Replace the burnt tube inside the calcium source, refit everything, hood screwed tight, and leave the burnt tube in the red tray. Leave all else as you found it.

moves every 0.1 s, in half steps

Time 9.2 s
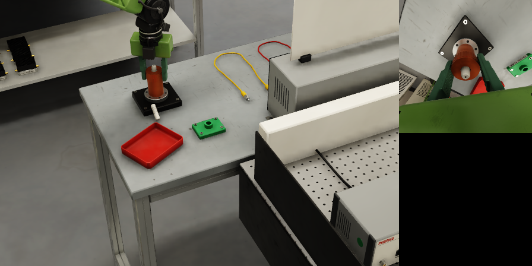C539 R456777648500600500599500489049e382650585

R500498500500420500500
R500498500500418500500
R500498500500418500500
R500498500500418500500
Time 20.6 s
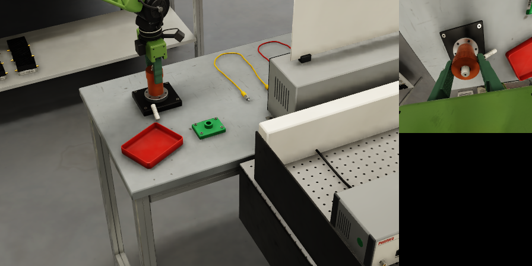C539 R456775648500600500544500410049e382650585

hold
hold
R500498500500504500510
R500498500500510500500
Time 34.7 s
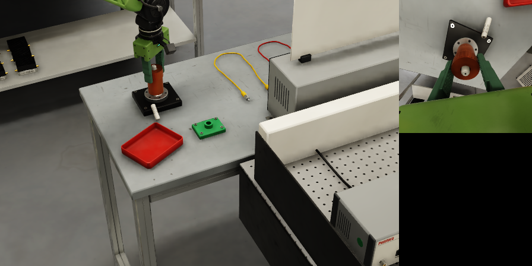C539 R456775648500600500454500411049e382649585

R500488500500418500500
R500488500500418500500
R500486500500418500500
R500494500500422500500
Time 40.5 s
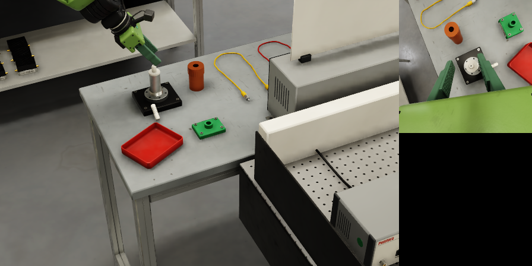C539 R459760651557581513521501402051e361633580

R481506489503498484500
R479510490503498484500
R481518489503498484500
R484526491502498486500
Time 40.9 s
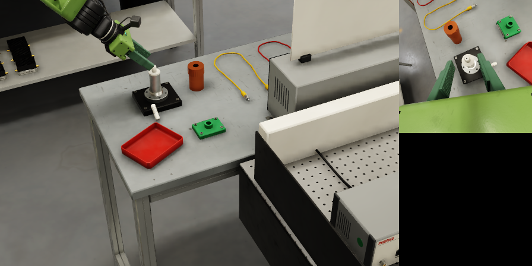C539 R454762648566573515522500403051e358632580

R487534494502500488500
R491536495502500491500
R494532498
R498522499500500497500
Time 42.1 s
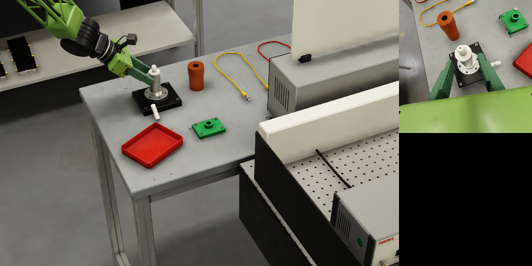C539 R455773648571568516523499403051e362638586

R529530506
R522522505
R515516505
R506508502
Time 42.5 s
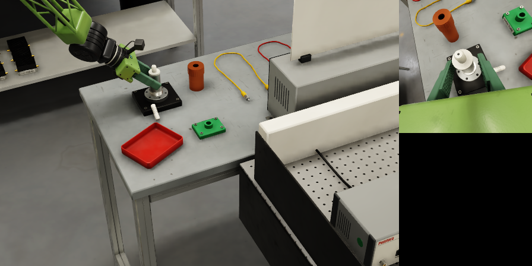C539 R459779649571568516523499403051e367642589

R504504501
hold
hold
R500500500503500500474
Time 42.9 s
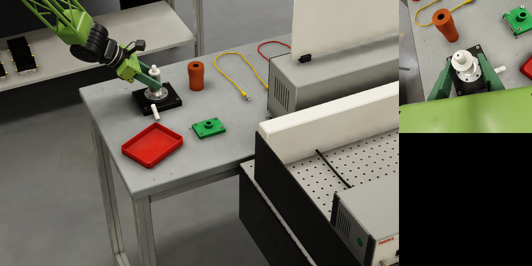C539 R460779649571568516523500403051e368642589

hold
hold
hold
hold
hold
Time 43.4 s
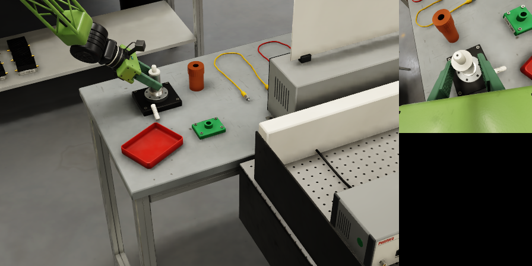C539 R460779649571568517523501403050e368642589

hold
hold
hold
hold
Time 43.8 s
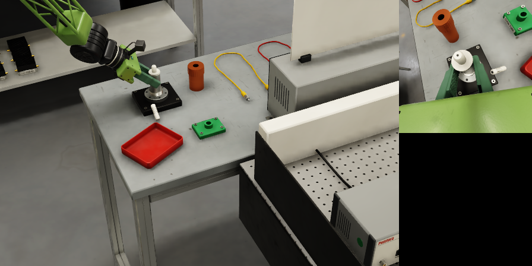C539 R460779649571568517523501403030e368642589

R500500500500500500491
hold
hold
hold
hold
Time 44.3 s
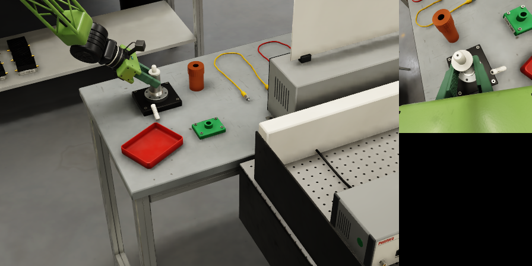C539 R460779649571568517523501403030e368642589

R500484500
R500464500
R498438499
R500426500
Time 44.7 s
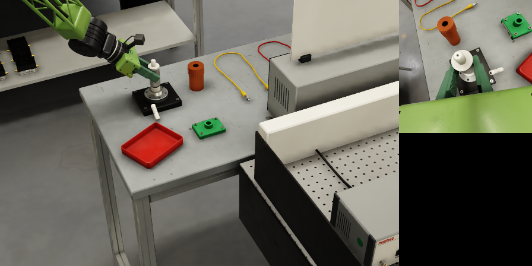C539 R460774649571568517523501403030e365639586

R507430498
R517446496
R537472490500504500500
R555492484498506499500
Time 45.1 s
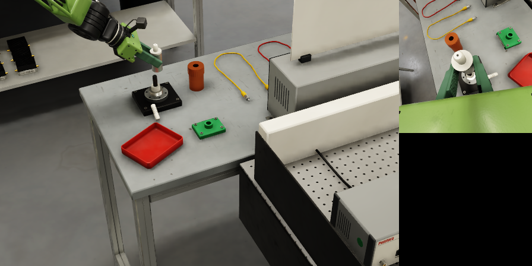C539 R463760648571568516522501402030e362634580

R575520477498510499500
R583538473500514500500
R584556472500518500500
R579566472500518500500
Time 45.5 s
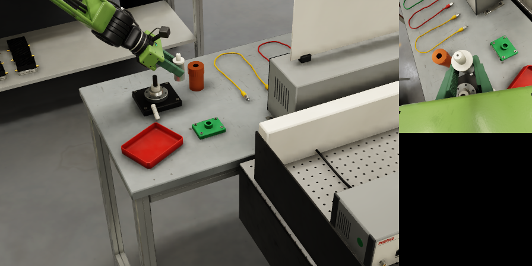C539 R480768642572569509512500401030e374642582

R569574477500516497500
R557578480500512497500
R535574490500508500500
R516558493500504500500
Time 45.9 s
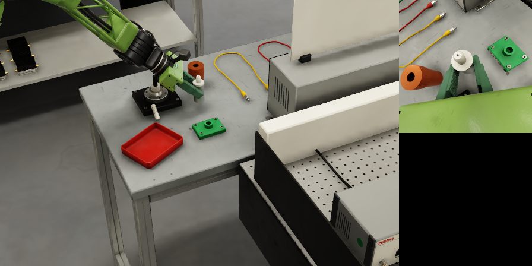C539 R492784638573568502503500400030e386655587

R504536498
R500524500
R500510500
R500504500
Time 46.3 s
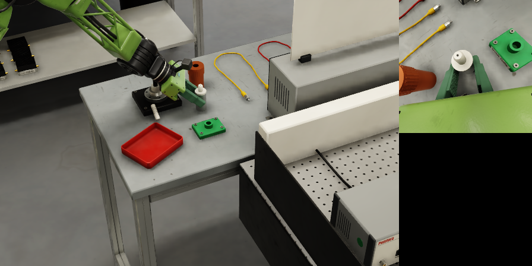C539 R493790638573568502502500400030e389659589

R500502500
hold
hold
R500500500500500500520
hold
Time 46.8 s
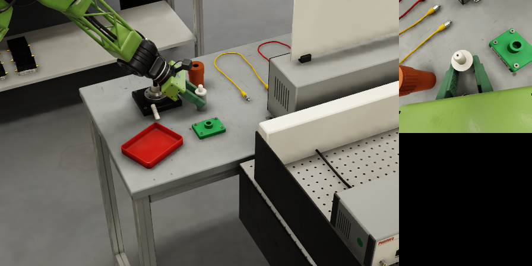C539 R493790638573568502502500400032e389659589

R500498500
R497494500
R487484500
R476470501
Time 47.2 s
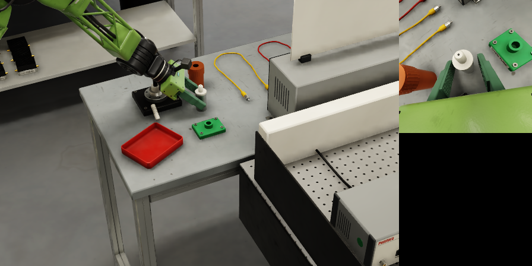C539 R493789638573568502502500400050e388657589

R456448502500496500500
R438432505500492500484
R421426509500486500500
R412434517499482502500
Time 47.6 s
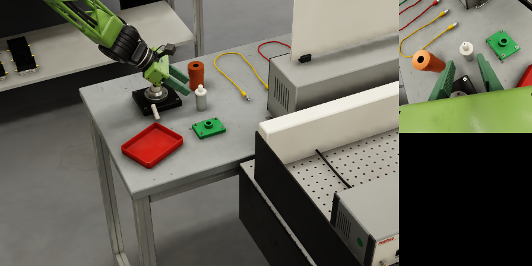C539 R480776639573568506508500400043e377646585

R404448523499482502500
R399462529500482500500
R407484529500486500500
R425500523499490502500
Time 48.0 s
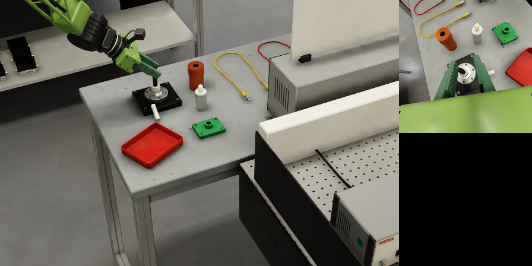C539 R461767644572568514520500402034e362635582

R455512516
R477514509502498501500
R492512504
R496508502
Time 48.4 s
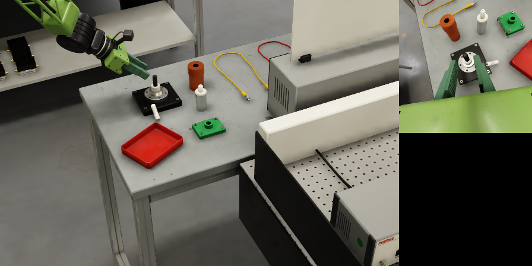C539 R453770647571568517523500403034e360635584

hold
hold
hold
R512510502
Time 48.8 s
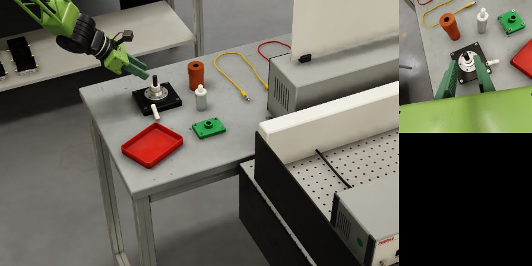C539 R452770647571568517523500403034e360635584

R523524504
R529534506
R529532506
R525524505
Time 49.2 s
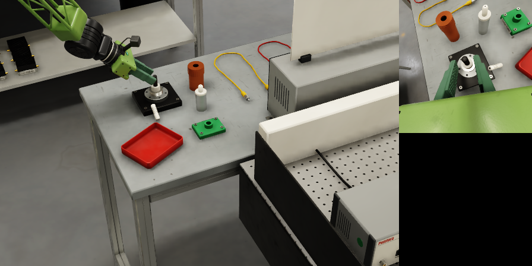C539 R458776648571568517523500403034e365640587

R516516503
R506508502
hold
R502500501
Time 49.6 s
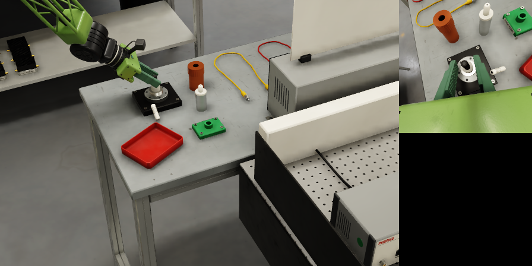C539 R460778649571568517523500403034e367642588

R500500500500500500475
hold
hold
hold
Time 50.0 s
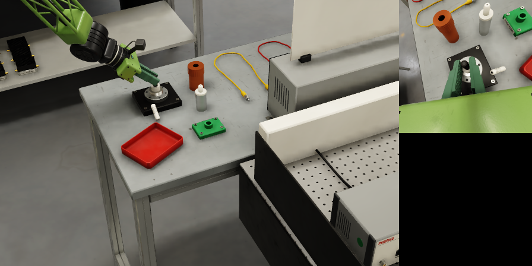C539 R460778649571568517523500403013e367642588

hold
R500500500500500500496
R500500500500500500496
hold
hold
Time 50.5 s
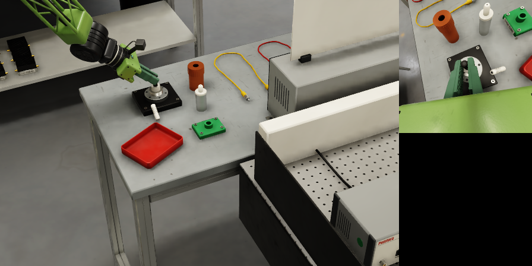C539 R460778649571568517523500403012e367642588

R500482500
R501466498
R499460492
R501468480
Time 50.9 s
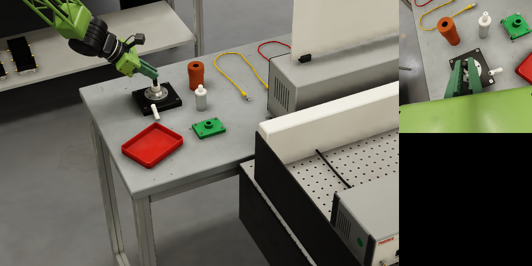C539 R460773648571568517523500403012e365639586

R500478453500504500500
R501490425500506500500
R502508405498510499500
R503516395498514499500
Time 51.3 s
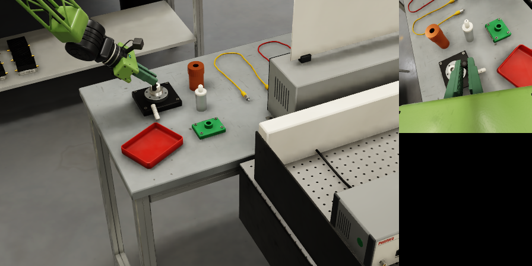C539 R460770637572568515520500402012e365634578

R501522391499516502500
R502526389499516502500
R501530391500516500500
R500530395500514500500
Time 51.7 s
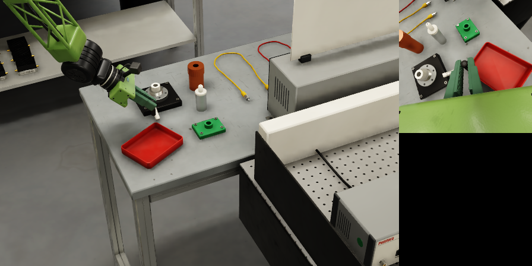C539 R460776611573568506508500400012e369633570

R501526412500510500500
R501520430500506500500
R499514457499504502500
R499508476
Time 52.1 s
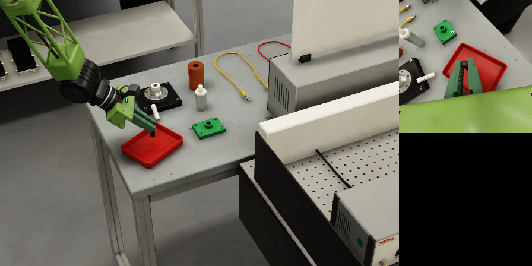C539 R460780595573568502503500400012e373633565

R501504490
R501502493
hold
hold
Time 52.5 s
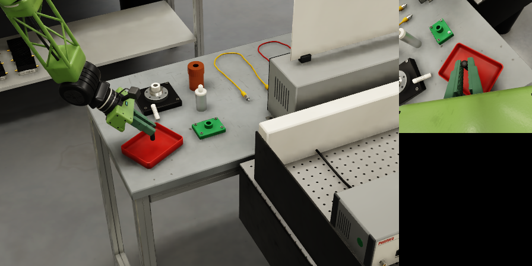C539 R460781594573569501502500400012e373633564

hold
R500512500
R500524500
R502532501
R500528500
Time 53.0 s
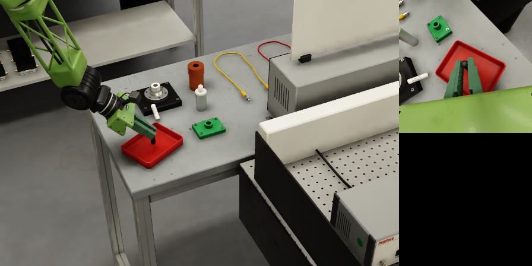C539 R460784594573569501502500400012e376636566

R500520500501500498500
R498514499
R498508499
R500504500
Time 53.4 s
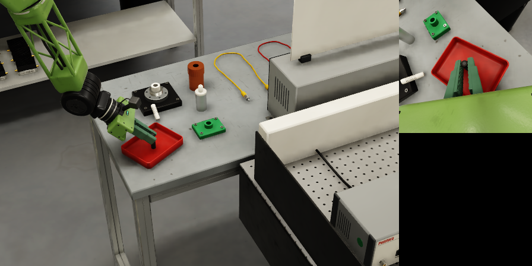C539 R460788594573568502502500400012e378638568

hold
hold
R500500500500500500522
R500498500
hold
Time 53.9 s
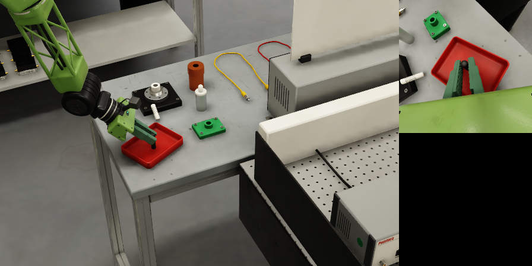C539 R460788594573568502502500400014e378638568

R497494500
R490486499
R482476500
R479472509500504503500
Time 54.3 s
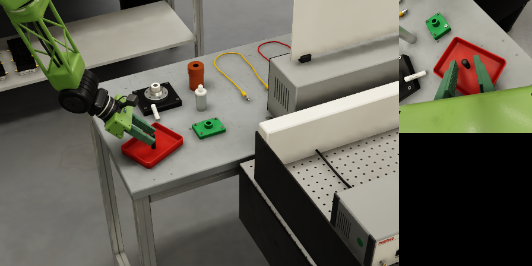C539 R459786594573568502502500400034e376635567

R482474519503508505500
R488482527505516510500
R494490529508524512500
R497498531508528515500
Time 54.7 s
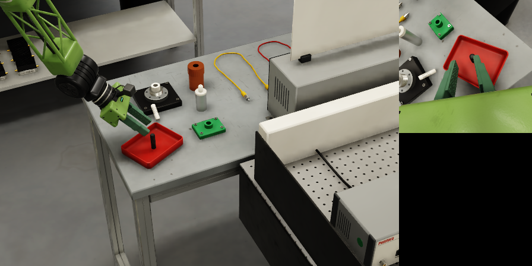C539 R456781599569573496491504401034e370633568

R497498529510528516489
R498502524510528516500
R498502524510528516500
R496502526510530516500
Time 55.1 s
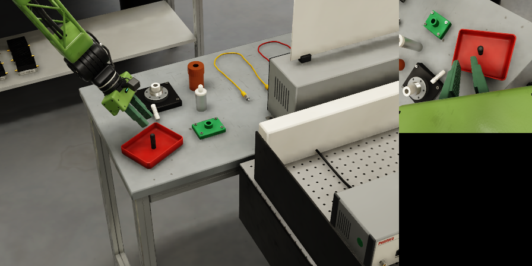C539 R455781603560579489472508404023e369634571

R498502524511530518500
R498504527511530518500
R498504527511530518500
R497504529511532518500
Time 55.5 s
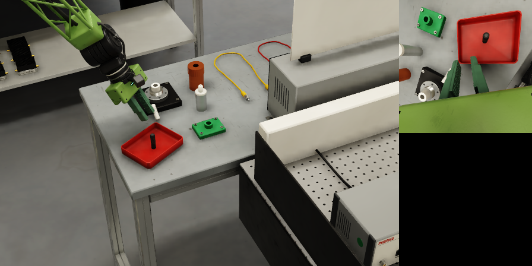C539 R455782610545588484449510415023e371636574

R498504527511532518500
R499506528511532518500
R499506528511532518500
R498504530511532518500
